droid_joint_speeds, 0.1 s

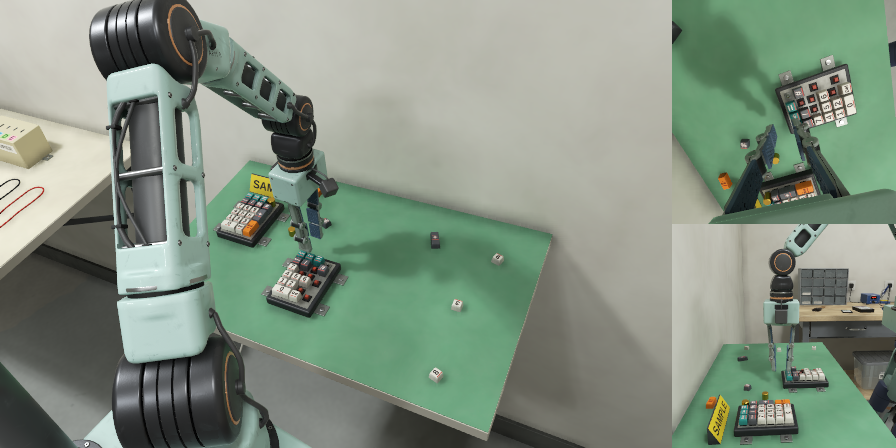R joints -39 41 -18 101 19 40 97, 486 211 69, 1 0 -100, -100 -5 -1, 29. Torso joints 429. Base. Camera -106 -338 847, 57 46 -69, 55 -83 -10

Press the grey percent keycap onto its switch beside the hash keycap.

[0.05, 0.58, -0.17, -1.01, 0.21, 0.50, 0.71, 0.79, 0.001, 0.000, 0.000, 0.00]
